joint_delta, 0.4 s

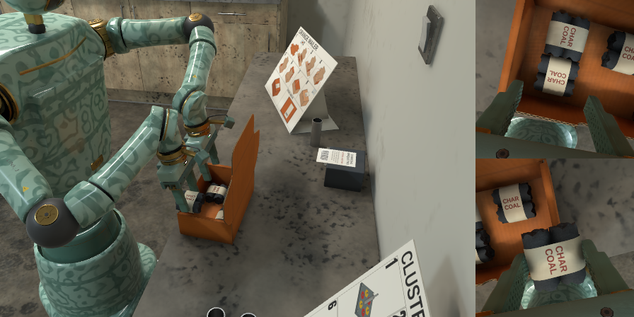R joints 71 29 -64 110 104 -130 115, 496 -116 129, 21 1 -98, 1 -100 -1, 57. L joints 108 16 -112 101 104 -81 112, 498 41 107, 21 1 -98, 3 -100 0, 67. Torso joints 273. Base. Camera 813 -772 758, -23 78 -58, 96 27 -2

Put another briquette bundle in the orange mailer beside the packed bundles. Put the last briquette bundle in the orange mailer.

R508446474467479506521491 L567626535552590454350490 B500500500
